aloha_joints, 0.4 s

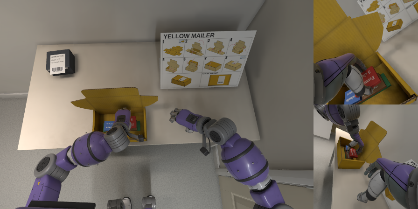R joints 77 78 -45 112 99 -56 -23, 478 -269 949, 6 7 -100, 64 76 9, 60, tips 15 10 125, 22 84 126, 4 84 126, -12 85 122. L joints 83 12 -63 105 21 -101 66, 520 -40 878, 0 1 -100, -100 0 0, 50, tips 15 -15 124, 21 -80 125, 4 -80 125, -13 -80 122. Torso joints 388. Base. Camera 316 -150 1721, 32 -3 -95, -6 -100 1
[1.451, 0.215, -1.106, 1.828, 0.359, -1.762, 1.150, 0.52, 0.015, -0.015, 0.124, 0.021, -0.080, 0.125, 0.004, -0.080, 0.125, -0.013, -0.080, 0.122, 1.350, 1.363, -0.792, 1.961, 1.734, -0.983, -0.406, 0.62, 0.015, 0.010, 0.125, 0.022, 0.084, 0.126, 0.004, 0.084, 0.126, -0.012, 0.085, 0.122, 0.388, 0.000, 0.000, 0.000]

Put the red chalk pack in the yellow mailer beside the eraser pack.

[1.404, 0.238, -1.149, 1.801, 0.324, -1.676, 1.170, 0.36, 0.017, -0.050, 0.114, 0.021, -0.060, 0.121, 0.005, -0.067, 0.123, -0.012, -0.074, 0.121, 1.348, 1.362, -0.793, 1.959, 1.733, -0.981, -0.408, 0.62, 0.015, 0.010, 0.125, 0.021, 0.084, 0.126, 0.004, 0.084, 0.126, -0.012, 0.085, 0.122, 0.389, 0.000, 0.000, 0.000]
